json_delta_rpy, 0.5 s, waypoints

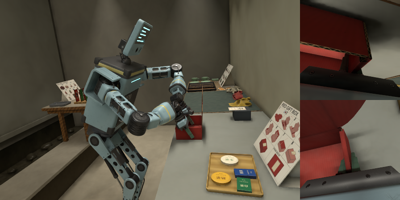R 525 -114 25, 49 2 -87, 7 -100 1, 9. L 503 120 26, 47 3 -88, -7 100 0, 9. Base. Camera 683 -1320 546, -31 93 -22, 95 29 -11

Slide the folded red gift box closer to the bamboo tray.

{"right": {"position": {"x": -0.2, "y": -0.2, "z": -15.0}, "rotation": {"roll": -0.2, "pitch": -0.5, "yaw": 0.2}, "grip": 0.08}, "left": {"position": {"x": 1.8, "y": -0.8, "z": -18.9}, "rotation": {"roll": 0.2, "pitch": -1.3, "yaw": 0.2}, "grip": 0.08}}
